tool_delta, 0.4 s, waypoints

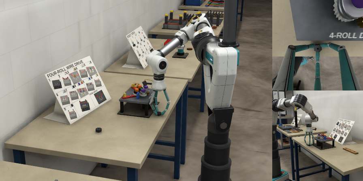R 120 910 2075, 0 100 0, 73 0 68, 24, tips 0 -17 199, 16 9 199, -17 10 199. Base. Camera 927, 0 35 94, 100 1 0

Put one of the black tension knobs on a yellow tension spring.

R501500463500500500485t500513496i482490493m518490494 B500500500
